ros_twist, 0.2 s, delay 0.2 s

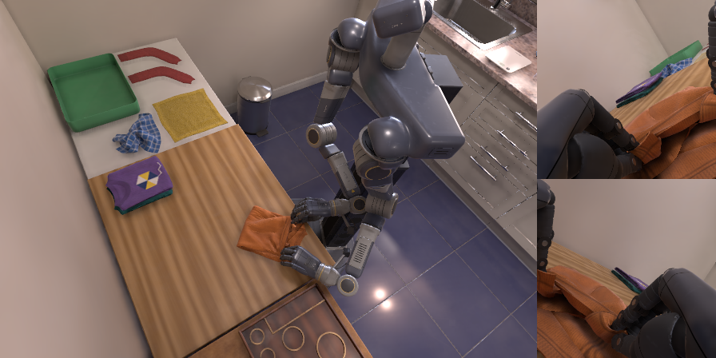R 218 188 840, 67 8 -74, 74 -7 67, 0, tips 15 39 125, 22 52 126, 4 51 125, -12 47 122, -27 49 110. L 263 310 841, 51 -44 -74, -65 36 -67, 0, tips 14 -38 126, 22 -51 126, 4 -49 125, -12 -47 122, -28 -49 109. Base. Camera 466 710 1945, -12 -54 -84, -99 7 10

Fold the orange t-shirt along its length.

right_twist: {linear: {x: -0.005, y: 0.003, z: -0.003}, angular: {x: 0.00, y: 0.00, z: 0.00}}
right_gripper: {position: 0.000}
right_thumb: {thumb_x: 0.000, thumb_y: 0.000, thumb_z: 0.000}
right_index: {index_x: 0.000, index_y: 0.000, index_z: 0.000}
right_middle: {middle_x: 0.000, middle_y: 0.000, middle_z: 0.000}
right_ring: {ring_x: 0.000, ring_y: 0.000, ring_z: 0.000}
right_little: {little_x: 0.000, little_y: 0.000, little_z: 0.000}
left_twist: {linear: {x: -0.005, y: 0.002, z: -0.001}, angular: {x: 0.00, y: 0.00, z: 0.00}}
left_gripper: {position: 0.000}
left_thumb: {thumb_x: 0.000, thumb_y: 0.000, thumb_z: 0.000}
left_index: {index_x: 0.000, index_y: 0.000, index_z: 0.000}
left_middle: {middle_x: 0.000, middle_y: 0.000, middle_z: 0.000}
left_ring: {ring_x: 0.000, ring_y: 0.000, ring_z: 0.000}
left_little: {little_x: 0.000, little_y: 0.000, little_z: 0.000}
cmd_vel: {linear: {x: 0.000, y: 0.000}, angular: {z: 0.00}}
